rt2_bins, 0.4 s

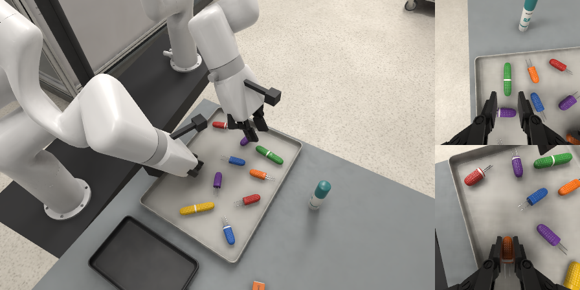R 373 -145 885, 23 46 -86, 90 -44 0, 17. L 483 -16 928, 54 -16 -83, -23 -97 4, 34. Camera 613 -440 1465, -29 51 -81, 89 45 -3

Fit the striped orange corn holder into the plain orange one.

0 129 125 138 130 129 128 254 128 128 127 128 128 128 157
